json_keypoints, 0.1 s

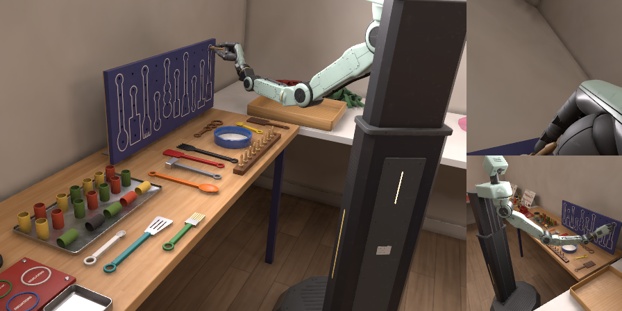R 813 483 329, 54 84 5, 58 -41 70, 0, tips 20 46 148, 22 68 150, 8 54 76, -13 52 68. Base. Camera -1281 648 744, 90 -11 -42, -10 -99 5
{"arm": {"points": [748.7, 382.1, 322.7, 807.1, 487.4, 321.9, 818.7, 479.2, 335.9], "thumb": [20.0, 45.7, 147.9], "index": [22.3, 67.9, 150.1], "middle": [8.0, 53.7, 76.0], "ring": [-13.4, 52.2, 67.6]}, "base": [0.0, 0.0, 0.000]}

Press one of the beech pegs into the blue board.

{"arm": {"points": [750.6, 386.3, 323.4, 809.1, 491.5, 322.5, 820.7, 483.3, 336.6], "thumb": [22.4, 58.7, 143.4], "index": [24.1, 55.2, 145.7], "middle": [8.0, 53.2, 76.7]}, "base": [0.1, 0.0, 0.000]}
